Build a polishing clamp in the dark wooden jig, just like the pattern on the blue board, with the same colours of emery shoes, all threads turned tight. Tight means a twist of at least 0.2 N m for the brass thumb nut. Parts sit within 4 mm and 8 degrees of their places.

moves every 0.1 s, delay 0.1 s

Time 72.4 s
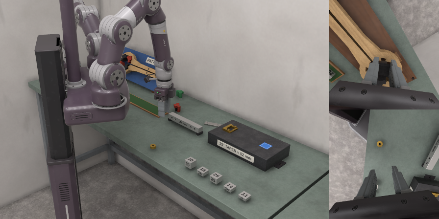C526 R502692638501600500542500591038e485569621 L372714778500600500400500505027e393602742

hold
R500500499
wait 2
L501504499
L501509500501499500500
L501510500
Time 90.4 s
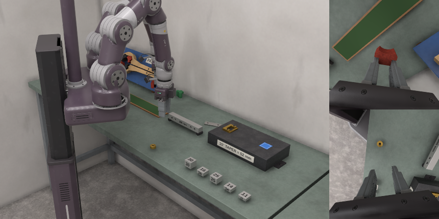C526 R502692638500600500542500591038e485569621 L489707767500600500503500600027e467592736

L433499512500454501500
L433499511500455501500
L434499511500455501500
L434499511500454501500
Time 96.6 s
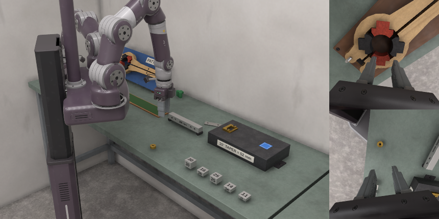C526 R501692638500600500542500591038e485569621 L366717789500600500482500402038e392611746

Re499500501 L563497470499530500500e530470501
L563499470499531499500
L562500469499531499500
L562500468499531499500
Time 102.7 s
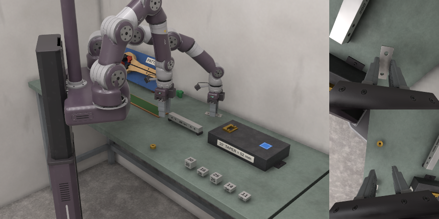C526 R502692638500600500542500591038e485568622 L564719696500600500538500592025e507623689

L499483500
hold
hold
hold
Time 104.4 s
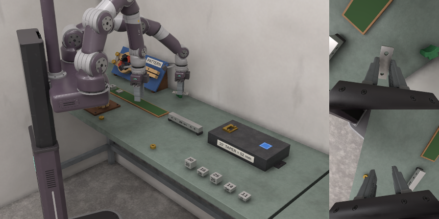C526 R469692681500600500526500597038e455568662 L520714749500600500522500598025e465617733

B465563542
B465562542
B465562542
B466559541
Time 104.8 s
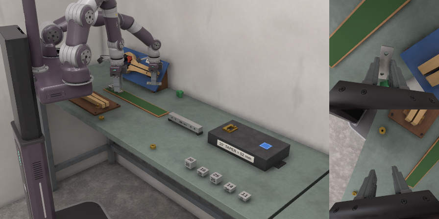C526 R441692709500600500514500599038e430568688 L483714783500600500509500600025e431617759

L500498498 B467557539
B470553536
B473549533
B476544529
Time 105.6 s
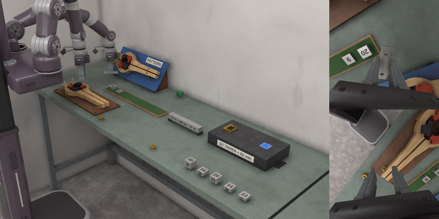C526 R392692743500600500494500600038e385568721 L419714824500600500490500599025e373617791

B495510506
hold
hold
hold
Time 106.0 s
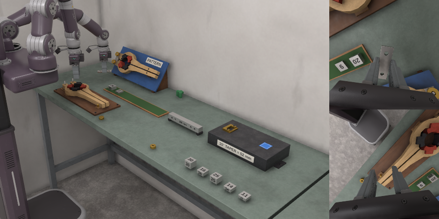C526 R386692747500600500492500600038e380569724 L411714828500600500488500599025e365617794

hold
hold
R510499495 L488498496500497500500
R524499490 L477498491500492500500
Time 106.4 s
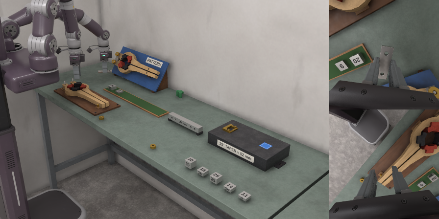C526 R387692746500600500492500600038e380568724 L411713828500600500488500599025e365617794

R539499485 L465498485500488500500
R550499481 L455498482500485500500
R557499479 L448498479500483501500
R560499477 L444498478499482501500
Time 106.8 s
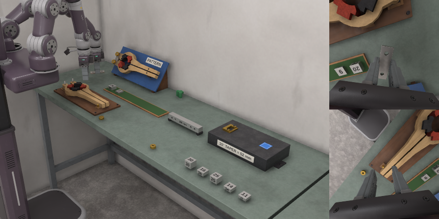C526 R402692741500600500492500600038e390569720 L398713823501600500472500596025e360605793

R560499472 L442498478499481501500
R556499466 L442499479500481501500
R547499457 L447500480500482501500
R538499448 L453501482499485501500
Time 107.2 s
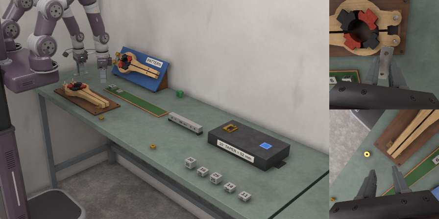C526 R427692730499600501492499600038e405570711 L374713814501600500447500585025e350594792

R527499440499501499500 L466506487499489501500
R518499436 L479510492500493501500
R509500434 L490507496
R503500433
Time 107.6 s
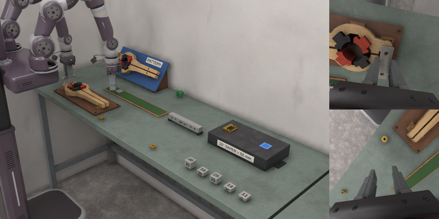C526 R439692706500600501493499600038e413570696 L359716809500600500433500574025e345593793

R497499433499500500500
R494499434
R491499438
R490499444
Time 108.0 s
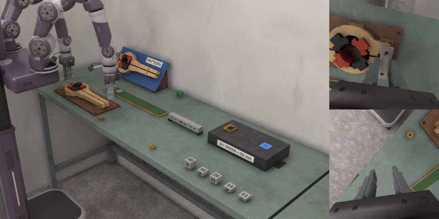C526 R439692675500600501493499600038e414569673 L359717808500600500433500574025e345593793

R491499457 L499500500
R493499469499500500500
R495499483
hold
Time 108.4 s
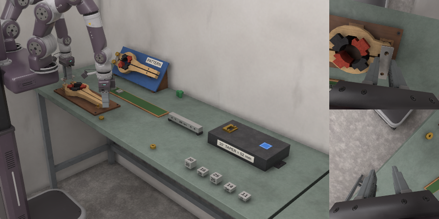C526 R436692658500600501493499600038e412569664 L359717808500600500433500574025e345593793

hold
hold
hold
hold
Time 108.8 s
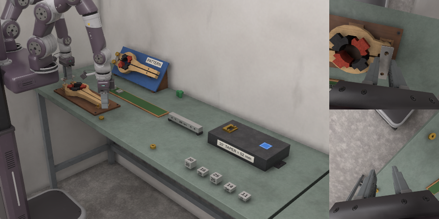C526 R436692658500600500493500600038e412569665 L359717808500600500433500574025e345593793

R498499500
hold
hold
hold
L499504500
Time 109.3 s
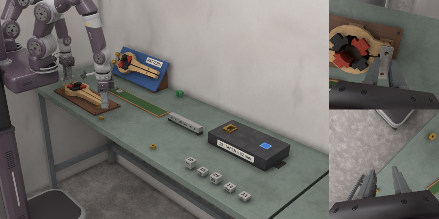C526 R436692658500600500493500600038e412569665 L359717808500600500433500574025e345593793

L499510501500499499500
L499512501
L499512500
L499517500
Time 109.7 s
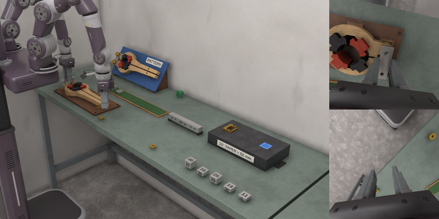C526 R435692658500600500493500600038e412569665 L359719809500600500432500574025e345595794

L499520500
L499515500
L499510500
hold
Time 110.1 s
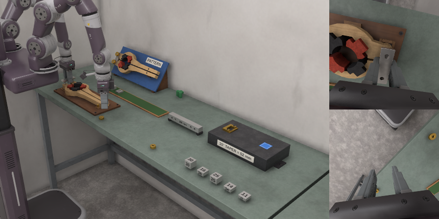C526 R435692658500600500493500600038e413569665 L359723809501600500432500573026e346599795

hold
L498500500
L499492500
L499484501
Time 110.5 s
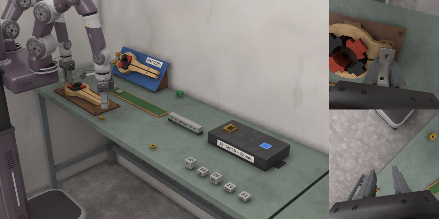C526 R435692658500600500493500600038e412569665 L359723809501600500432500573025e346599795

L499480500
L498487499
L499495499
hold
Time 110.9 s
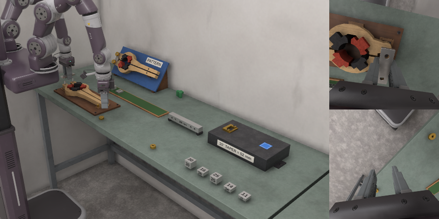C526 R435692658500600500493500600038e412569665 L359717809501600500432500573025e345593794

hold
L499499500
hold
L498501499
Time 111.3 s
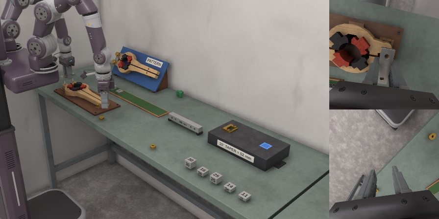C526 R436692658500600500493500600038e412569665 L359717809500600500432500573025e345593794

L498507499
L499511500500500501500
L499512500
L499512500
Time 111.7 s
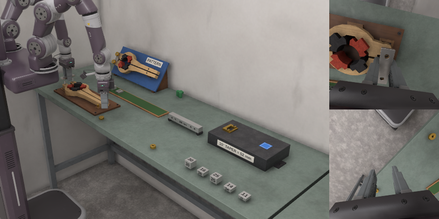C526 R435692658500600500493500600038e412569665 L359720809500600500432500573025e346596794

L499512500
L499508500
hold
hold
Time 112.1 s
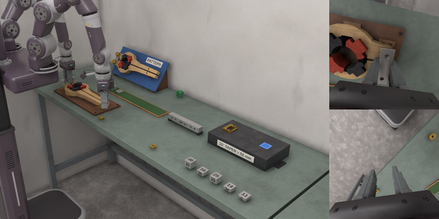C526 R435692658500600500493500600038e412569665 L359723809500600500432500573025e347599796

hold
L499499500
L499491500
L499483500
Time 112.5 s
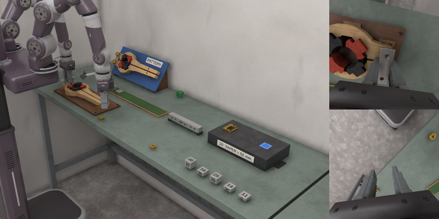C526 R435692658500600500493500600038e412569665 L359723809500600500432500573025e347599795

L499481500
L498487499
hold
hold
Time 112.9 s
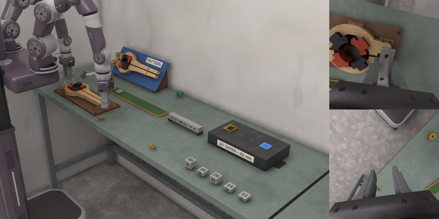C526 R435692658500600500493500600038e412569665 L359717809500600500432500573025e345593794

hold
hold
L499504499500499499500
L499510498
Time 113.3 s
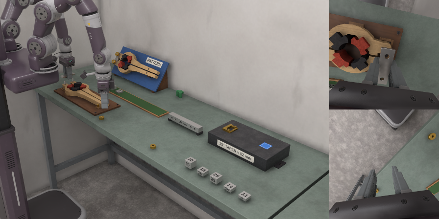C526 R436692658500600500493500600038e412569665 L359717809500600500432500573025e345594794

L499512499
L499512500
L498512500
L498511499
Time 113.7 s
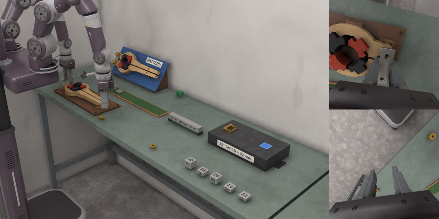C526 R436692658500600500493500600038e412569665 L359722809500600500431500573025e346598795

L499507499
hold
hold
hold
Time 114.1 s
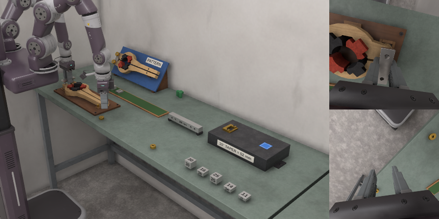C526 R435692658500600500493500600038e413569665 L359723809500600500431500573025e347599796

L499499499
L499491500
L499483501
L499481500
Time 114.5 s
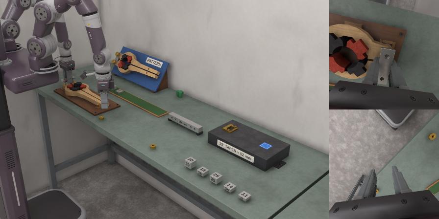C526 R436692658500600500493500600038e412569665 L359722808500600500431500573025e346598795

L498487498
hold
hold
hold
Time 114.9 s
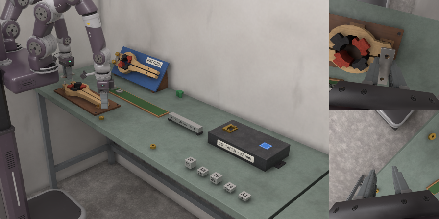C526 R435692658500600500493500600038e412569665 L359717808500600500431500573025e345593793

hold
L499505501
L499510501
L499512500
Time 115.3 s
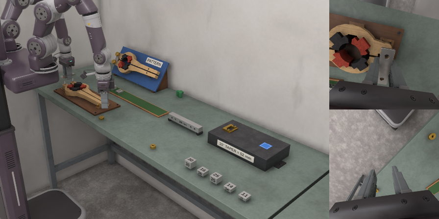C526 R436692658500600500493500600038e412569665 L359719809500600500431500573025e345596794

L499512500
L499512499
L499510500
L499507500
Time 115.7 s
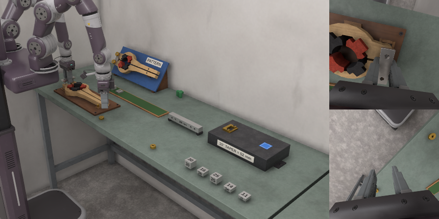C526 R436692658500600500493500600038e412569665 L359723809500600500431500573026e346599795

hold
hold
hold
L499499500
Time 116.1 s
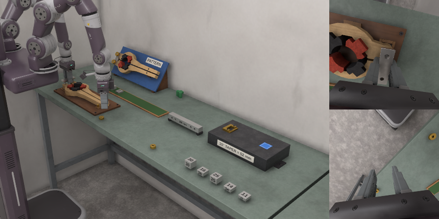C526 R435692658500600500493500600038e413569665 L359723809500600500431500573025e347599796

L499491500
L499484500
L499481500
L498487499
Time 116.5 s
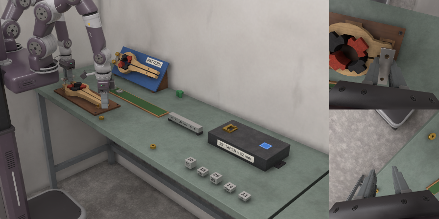C526 R436692658500600500493500600038e412569665 L359720809500600500431500573025e346596795

hold
hold
hold
hold
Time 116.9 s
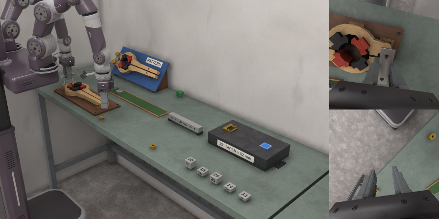C526 R435692658500600500493500600038e412569665 L359717809500600500431500573025e345594794

L500505500
L501510500501501500500
L501512500
L500510500
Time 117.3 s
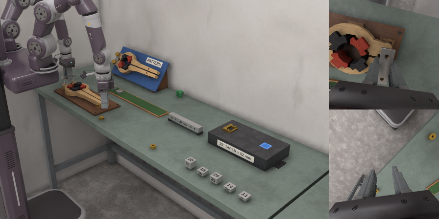C526 R435692658500600500493500600038e412569665 L359720809500600500432500573025e346596794

L498506499
L499502500
hold
L499499500
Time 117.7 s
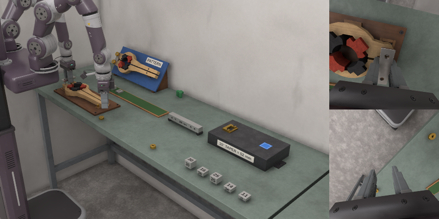C526 R436692658500600500493500600038e412569665 L360723809500600501432500573025e347599795

hold
hold
L499500501
L499502500
L498503500
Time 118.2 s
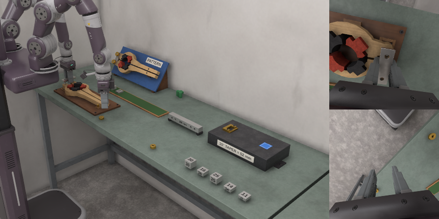C526 R436692658500600500493500600038e412569665 L360723809500600501432500573025e347599795

L498504499
L498506499
hold
hold
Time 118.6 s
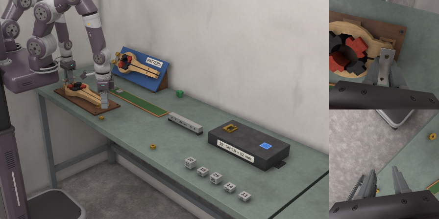C526 R435692658500600500493500600038e412569665 L360723809500600501432499573025e347599795

L498503499
L498501499
L497501498
hold
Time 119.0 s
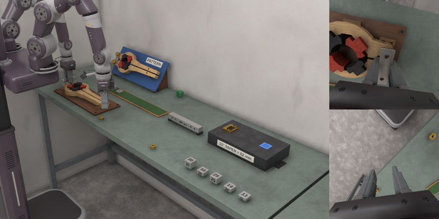C526 R436692658500600500493500600038e412569665 L360723809500600501432500573025e347599795

L497502498
L498501500
hold
hold
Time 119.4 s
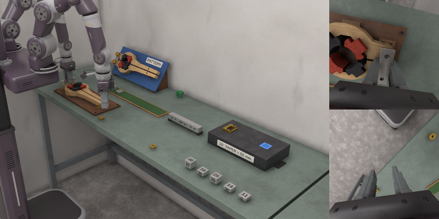C526 R436692658500600500493500600038e412569665 L359724809500600501432500573025e347600796

L499499499
hold
hold
L499501499
L499502500
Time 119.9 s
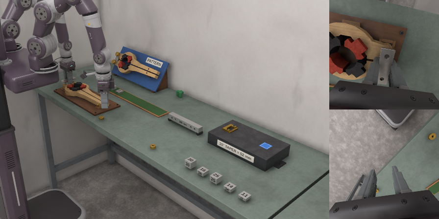C526 R436692658500600500493500600038e412569665 L359724809500600501432500573025e347600795

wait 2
L499499500
hold
L499500500500500500510
L499499500500500500507
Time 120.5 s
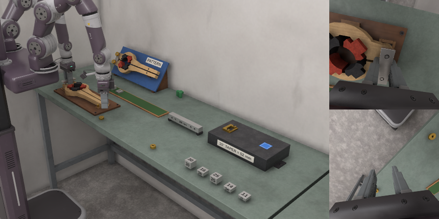C526 R436692658500600500493500600038e412569665 L359725809500600501432500573025e347601796

L499499499
hold
hold
hold
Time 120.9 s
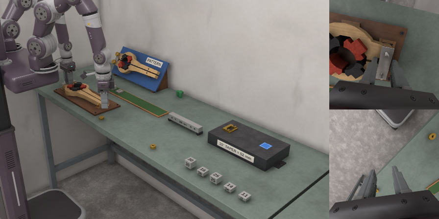C526 R436692658500600500493500600038e412569665 L359725809500600501432500573032e347601796

L499499500500500500504
hold
L499493499
L501482496
L507476487500497500500
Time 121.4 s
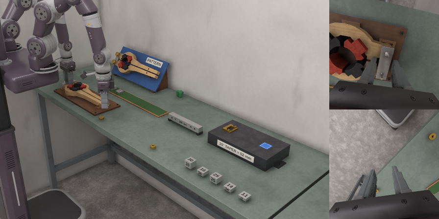C526 R436692658500600500493500600038e412569665 L359724809500600501432499573036e347600795

L517477472500492500500
L525484459500489500500
L531492450500487500500
L534498446499485500500
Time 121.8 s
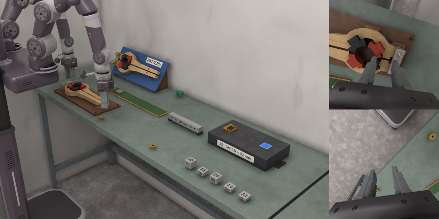C526 R435692658500600500493500600038e412569665 L366715798500600501425499567036e351592785

L534500445499485500500
L534500445500485499500
L534500445500485499500
L534500444499485499500
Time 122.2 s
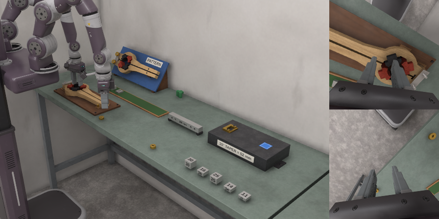C526 R436692658500600500493500600038e412569665 L383715772500600502411499546036e363592763

L534500444499485499500
L534500445499485499500
L535501445499485499500
L535501445499485499500
